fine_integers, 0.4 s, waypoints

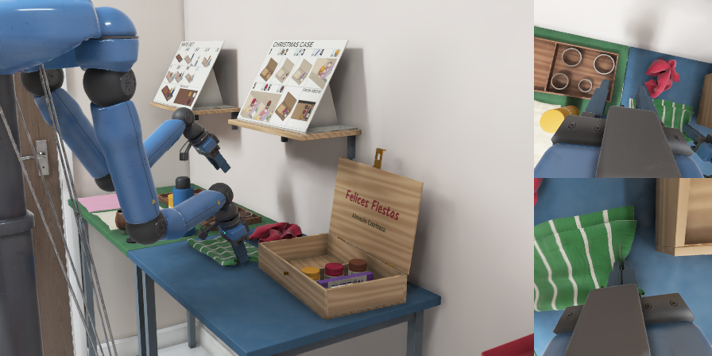R 544 -61 17, 36 2 -93, -13 -99 -7, 6. L 686 247 235, 61 -8 -79, -13 -99 0, 50. Base. Camera -522 -1534 662, 61 77 -21, 78 -62 -1
54391,-6136,1733,-30378,2251,-5561,621,68570,24704,23548,29237,-1964,10008,5002,0,0,0

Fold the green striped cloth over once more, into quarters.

54310,-5927,2310,-30425,2248,-5461,631,68671,24670,23504,29237,-1961,9995,5002,2,0,-3
